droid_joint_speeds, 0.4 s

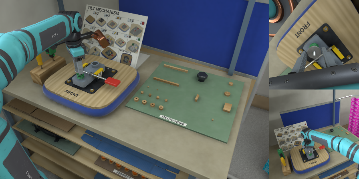R joints 24 -10 111 0 79 50, 511 -197 152, 0 0 -100, 96 27 0, 44. Base. Camera -415 -235 739, 76 -18 -63, -25 -97 -1

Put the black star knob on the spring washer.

[0.04, 0.00, -0.18, 0.00, 0.18, -0.15, 0.60, 0.000, 0.000, 0.000]
